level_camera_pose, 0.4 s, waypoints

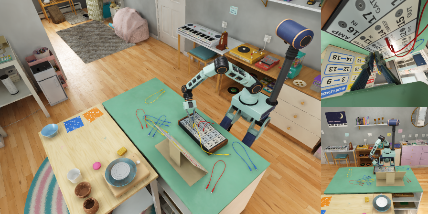R 184 1237 1105, 13 70 -70, 98 0 18, 8. Base. Camera 1342, -4 68 73, 100 6 0
R546809526513570430598500518008 B500500500

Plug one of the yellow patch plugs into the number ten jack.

R547812527513569429598500518000
